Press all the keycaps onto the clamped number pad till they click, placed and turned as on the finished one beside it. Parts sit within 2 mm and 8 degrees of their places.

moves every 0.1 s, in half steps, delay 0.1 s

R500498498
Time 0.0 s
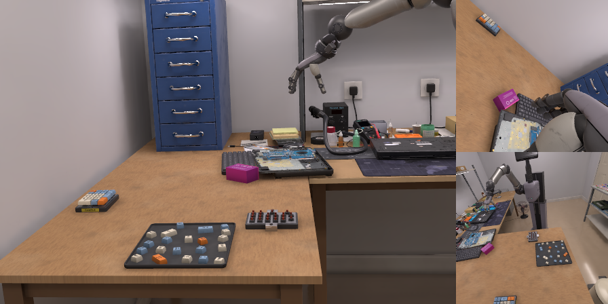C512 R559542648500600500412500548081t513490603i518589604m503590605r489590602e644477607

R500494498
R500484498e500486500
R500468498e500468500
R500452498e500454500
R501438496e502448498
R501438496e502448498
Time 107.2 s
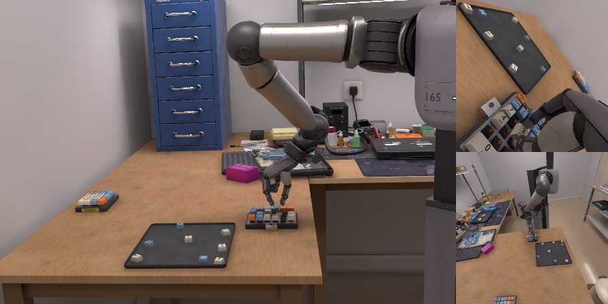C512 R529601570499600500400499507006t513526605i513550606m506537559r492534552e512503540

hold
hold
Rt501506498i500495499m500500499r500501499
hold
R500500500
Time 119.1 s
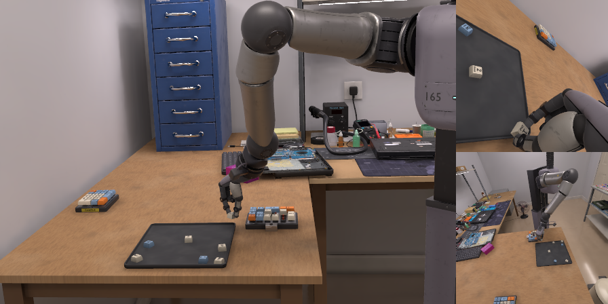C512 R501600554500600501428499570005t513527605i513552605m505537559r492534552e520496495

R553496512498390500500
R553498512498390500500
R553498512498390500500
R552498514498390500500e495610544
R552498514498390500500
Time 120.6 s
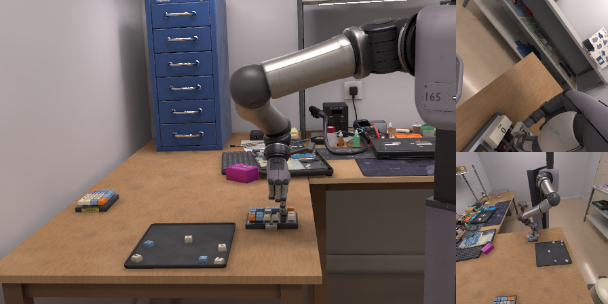C512 R531602562500600500488500401005t513527605i513552605m505537559r492534552e513525523

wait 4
R500500498
hold
hold
hold
R500506498e499496508
R500512498e498494514
R500516498e497492518
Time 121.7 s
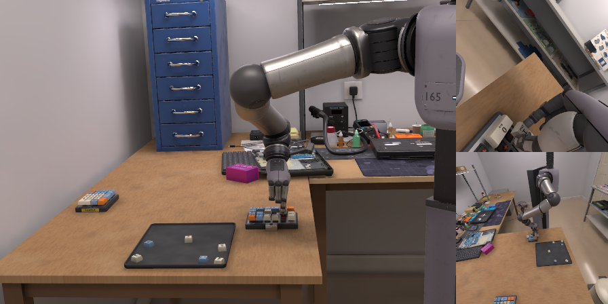C512 R531602562500600500488500401005t513527605i513552605m505537559r492534552e513525523

R500518498e497492518
R500514498
R500508498
R502504498
hold
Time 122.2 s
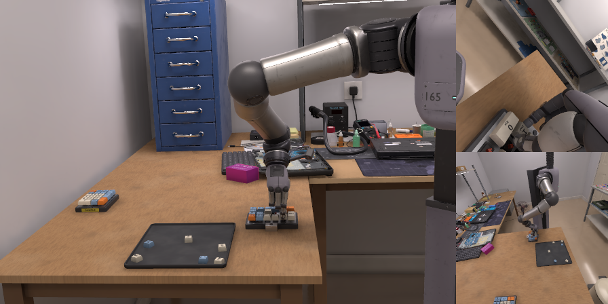C512 R530606562500600500488500401005t513527605i513552605m505537559r492534552e513523526

hold
hold
Rt500503499i500497499
R500498498500498500500t500501500i500499500
R500496498t500499500i500501500
R500490498t500498500i500502500
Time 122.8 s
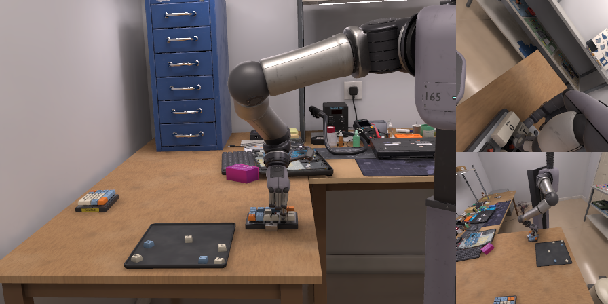C512 R531606562500600500488500401006t513527605i513552605m505537559r492534552e513523526

R500480500t500497500i500503500
R499472496t500496500i500504500
R484470483500498500500t500493500i500507500m500500501r500500501
R465474464500494500500m500500502r500500502
R437484437500490500500m500499503r500500503
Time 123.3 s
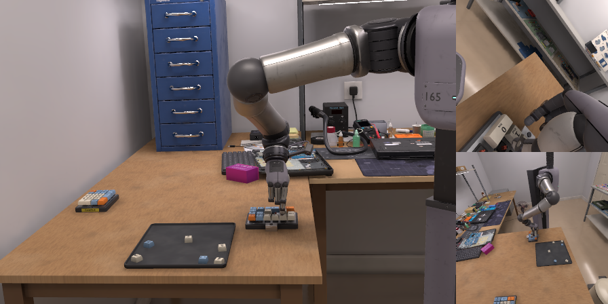C512 R529602561500600500490500401015t512520605i513559606m505537559r492534553e512520522

R414492414500488500500m500500502
R398500399500486502500
R393506394500486502500m500500501
R393516394500486500500
R398524399500486500500
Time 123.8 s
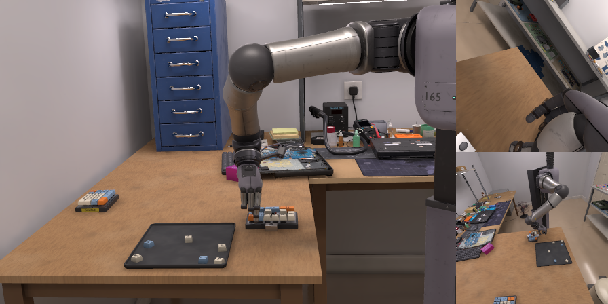C512 R511601544500600500499500400018t512518605i513561606m505537562r492534555e514514509

R420528419500490500500
R446526443500492502500
R472516471
hold
hold
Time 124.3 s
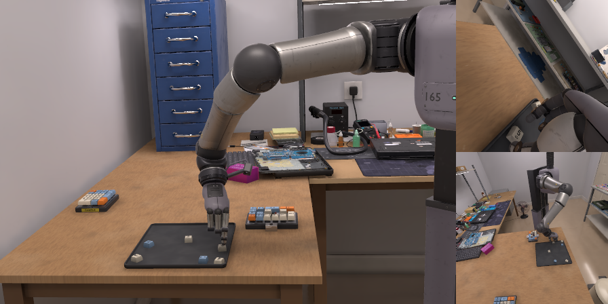C512 R494606528501600500506500400018t512518605i513561606m505536562r492534555e516515502

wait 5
R502498500
hold
hold
R502512500t500506500i499494500
R502522502
R502522502t500506500i500494500
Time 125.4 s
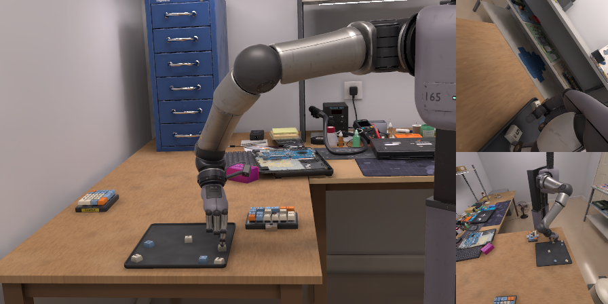C512 R494607528500600500506500400017t512519605i513560606m505536562r492534555e516515503

R502514500t500505500i501493500
Rt500505500i501494500
Rt500506500i501493500
Rt500503499i500496499
Rt501504498i501495498m500500498r500500499
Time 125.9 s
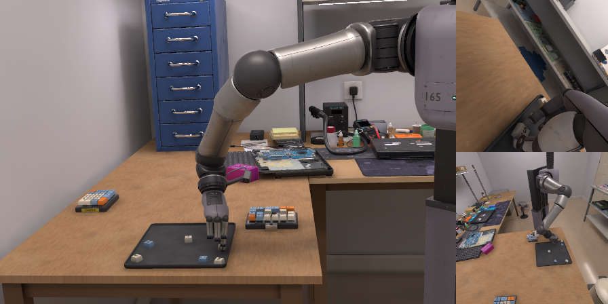C512 R494610528500600500506500400006t512526605i513552606m505536562r492534555e516517504

Rr500500498
Rm500500497r500500497
hold
R502496500
R500482500
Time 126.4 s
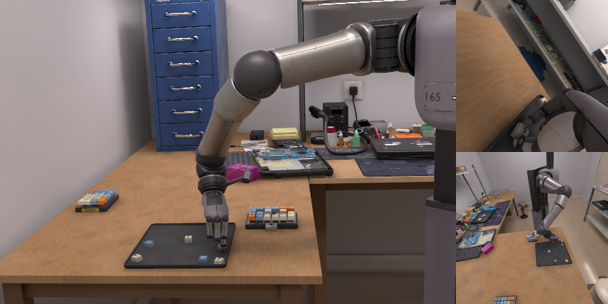C512 R494610528500600500506500400005t513526604i514551605m505537559r492534552e516518504

R502468500500504500500
R514456512500518500500
R528452531500540500500
R546458556500570500500
R563468577500598500500e486460536
